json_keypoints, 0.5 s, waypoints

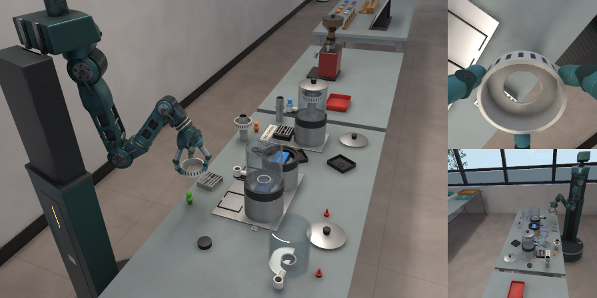R 253 -250 198, 0 -1 -100, -34 94 -1, 79, tips 0 -48 153, 41 24 152, -42 24 152. Base. Camera -546 -1121 1008, 63 56 -54, 64 -77 -5
{"arm": {"points": [253.7, -249.2, 318.4, 269.9, -297.1, 198.8, 236.5, -203.4, 198.1], "thumb": [0.0, -48.1, 152.5], "index": [41.3, 23.9, 152.2], "middle": [-41.8, 24.1, 152.2]}, "base": [0.0, 0.0, 0.000]}

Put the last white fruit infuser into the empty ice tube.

{"arm": {"points": [253.7, -249.9, 318.6, 267.4, -290.5, 198.8, 239.0, -210.7, 198.4], "thumb": [0.0, -31.7, 149.8], "index": [18.3, 12.8, 147.2], "middle": [-18.8, 13.1, 147.2]}, "base": [19.0, 0.3, 0.038]}
